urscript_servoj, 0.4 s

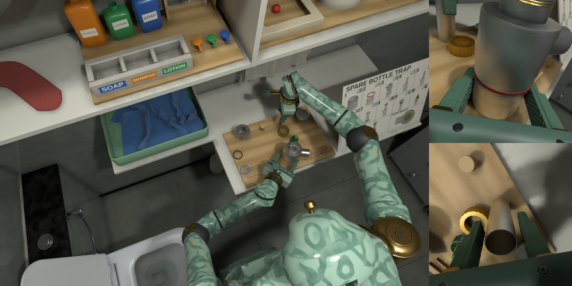R joints 89 29 -77 56 -139 110 100, 641 -273 885, 1 -1 -100, 94 -34 1, 44. L joints 53 2 -85 87 -11 -35 -106, 468 -226 845, 55 -80 -24, -83 -56 0, 61. Torso joints 268. Base. Camera 163 199 1898, 41 -14 -90, -35 -94 -1
servoj([1.5526, 0.5118, -1.3372, 0.9795, -2.4211, 1.9213, 1.7392]) # right
rq_move(154) # right
servoj([0.9206, 0.0374, -1.4785, 1.5246, -0.1834, -0.6151, -1.8524]) # left
rq_move(114) # left
set_torso([0.268])
set_base([0.000, 0.000, 0.0000])

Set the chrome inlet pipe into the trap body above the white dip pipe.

servoj([1.5510, 0.5139, -1.3362, 0.9829, -2.4210, 1.9192, 1.7408]) # right
rq_move(246) # right
servoj([0.9186, 0.0368, -1.4773, 1.5238, -0.1896, -0.6144, -1.8527]) # left
rq_move(135) # left
set_base([0.000, 0.000, -0.0002])
